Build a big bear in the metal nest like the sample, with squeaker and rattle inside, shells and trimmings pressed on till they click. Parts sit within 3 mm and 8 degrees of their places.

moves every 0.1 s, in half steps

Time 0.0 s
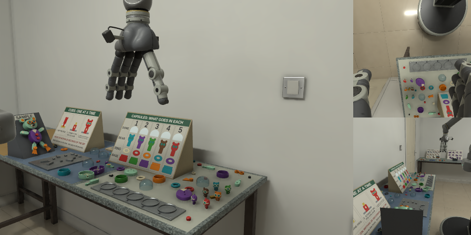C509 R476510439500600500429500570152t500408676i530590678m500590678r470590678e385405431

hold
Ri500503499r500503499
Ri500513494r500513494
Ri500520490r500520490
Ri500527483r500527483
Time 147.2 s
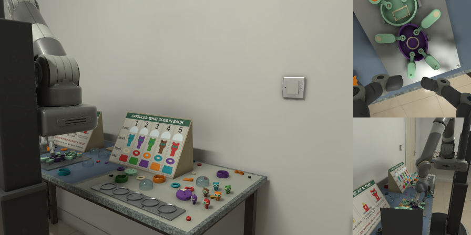C509 R340590592500600500546500411030t500472658i530624657m500525660r470622659e352435545

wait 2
R500500500
hold
Rm500501500
Rt500492508m500508507
Rt500473519m500528517
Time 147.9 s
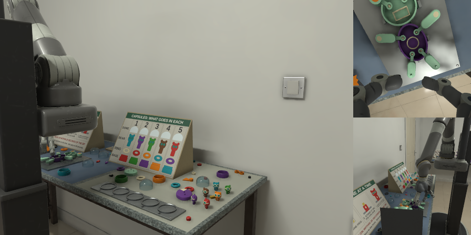C509 R340590592500600500546500411039t500468662i530624657m500531665r470622659e352435545

Rt500450519m500549518
Rt500449510m500553509
hold
Rt500479497m500517498
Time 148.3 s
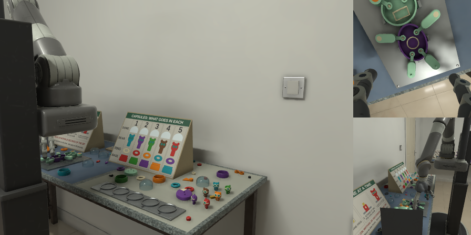C509 R340590592500600500546500411149t500415678i530624657m500587679r470622659e352435545

Rt500489498
hold
R500498500t500503500m500496500r500503498
R500486500500498500500t500512500m500488500
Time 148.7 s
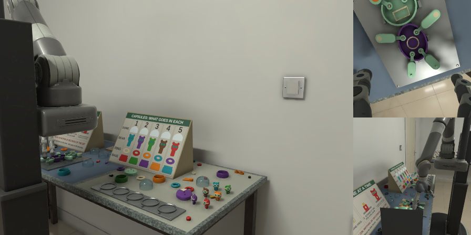C509 R340590593500600500546500411152t500411677i530624657m500587679r470623658e352435545

R502470498
R507452497500496500500t500509499m500490499
R515436494500490500500t500507499m500490499
R531424487500478498500t500507499m500489499
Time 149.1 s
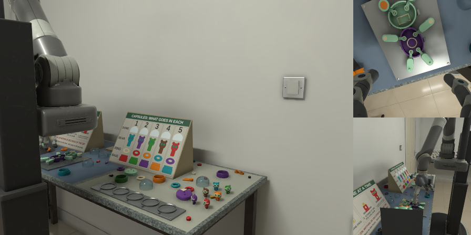C509 R343578592500600501552501414125t500423677i530624657m500572678r470624657e355428539

R550418482498464498500t500506499m500489500
R565428476498452500500t500507499m500488500
R580444473498444500500t500507500m500487500
R586462474498442498500t500508500m500488500
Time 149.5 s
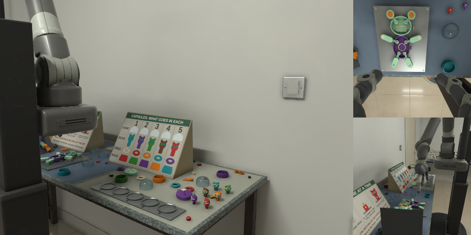C509 R358563586500600500580500440103t500431676i530624657m500557678r470625657e371415530

R585474476498442498500t500509500m500488500
R587478478498442498500t500509500m500488500
R588478482498442498500t500509500m500488500
R589478487498440498500t500510500m500488500
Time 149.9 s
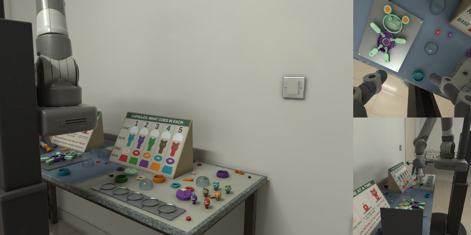C509 R378558582501600500598499482079t500440676i530624657m500543678r470625657e385409526

R589480491498440498500t500510500m500488500
R592480495498442498500t500510500m500488500
R596478498500442498500t500511500m500488500
R598478496500442498500t500512500m500488500
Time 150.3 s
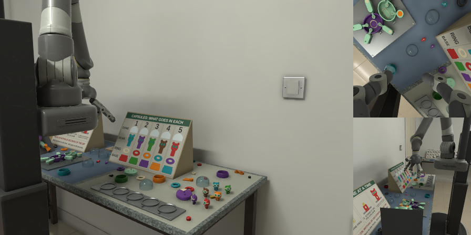C509 R396554581502600501597498522056t500450676i530624657m500530678r470625657e396405521

R600478495498442498500t500512500m500489500
R601480493498440498500t500512500m500495500
R601480491500440498500t500512500m500496500
R599478488500442498500t500513500
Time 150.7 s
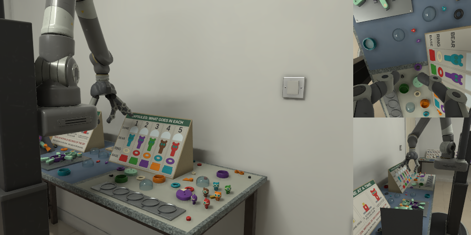C509 R419549580502600502577498563033t500464676i530624657m500521678r470625657e404404516

R597478488500442498500t500513500
R597480490500444498500t500504499m500496499
R599480492500444498500t500502500m500499500
R598480496500444498500t500503499m500497499
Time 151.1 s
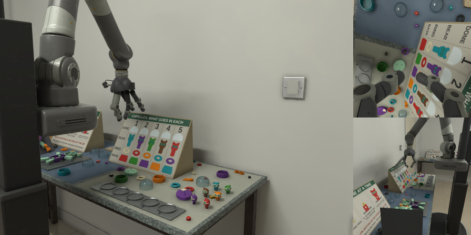C509 R443544577501600503538497593021t500473676i530624657m500517678r470625657e410403514

R599480503500444498500t500501500m500501500
R603480505500444498500t500505500
R604480507500444498500t500502499m500497499
R606480510500444498500t500512496i500496504m500482493r500495504
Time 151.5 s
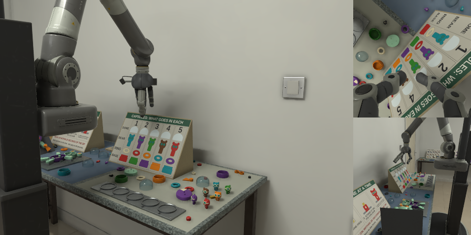C509 R466539579500600504495496600015t500477675i530624657m500516677r470624657e417405517

R606480512500444498500t500501500i500501499m500500501r500501500
R603482513500446500500t500500501i500501499m500507502r500501499
R603482515500446500500
R605482516500446498500t500499501i500504496m500505501
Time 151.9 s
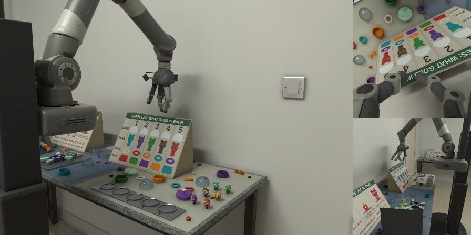C509 R490535582498600503454496589015t500479675i530622660m500518678r470624657e429410524

R605482516500448498500
R602490519502448500500
R604500522502448500500
R600520521502452500500
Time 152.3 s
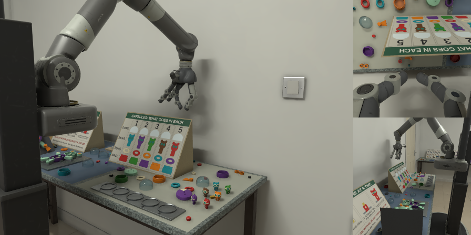C509 R510533586496600503426495567016t500479676i530622660m500518678r470624657e444419529

R592540520500456498500
R576564517500464498500
R558584514502472498500
R537598508502482498500e544558526
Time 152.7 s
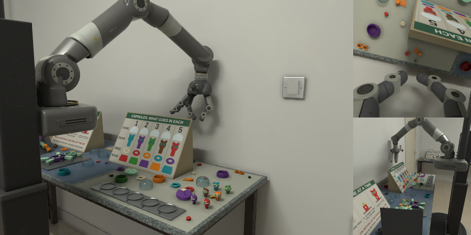C509 R529549590495600502409494542016t500479676i530622660m500518678r470624657e460433535

R519604505502490498500
R507606505
R502606500501498496500
R498596500
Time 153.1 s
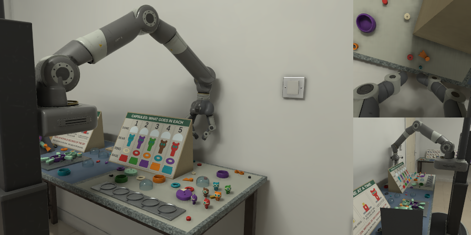C509 R531572590495600501408495538016t500479676i530622660m500518678r470624657e468446540

R496582501
R498562500
R498546500
R500530500
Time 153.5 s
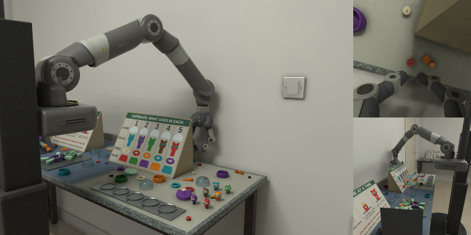C509 R531585590495600502408495538016t500479676i530622660m500518678r470624657e472454543

R498520500
R500508500
hold
hold
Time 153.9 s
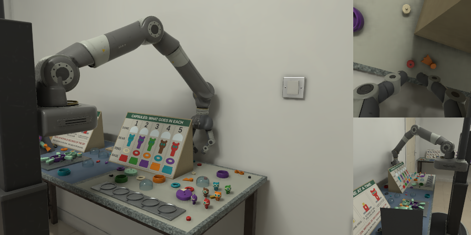C509 R531587590496600502408495538016t500479676i530622660m500518678r470624657e473455543

R498516500498500502500
R498532500
R500542500495500503500
R500542500
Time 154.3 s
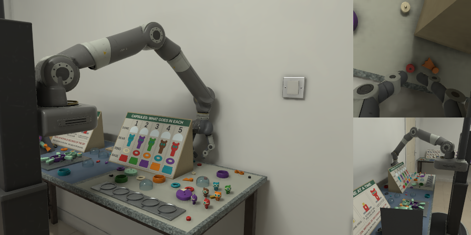C509 R531594590494600499408494539016t500479676i530622660m500518678r470624657e474460545

R500538500
R500528500
R500518500
R498510500
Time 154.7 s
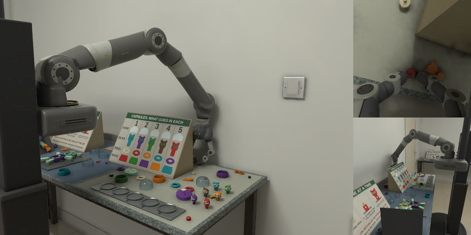C509 R530600590494600499408495539016t500479676i530622660m500518678r470624657e476465546

R500504500
R500500500
hold
Rt500504500i500503497m500496500
hold
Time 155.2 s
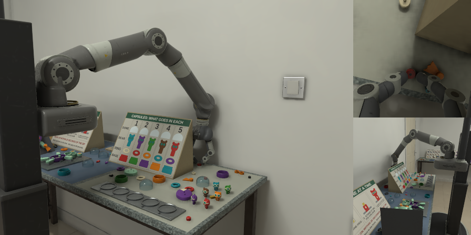C509 R530600590494600499408495539013t500481676i530621660m500517678r470624657e476465546

Rt500504500m500495500
Rt500504500m500495500
Rt500504500m500495500
Rt500504500m500495500
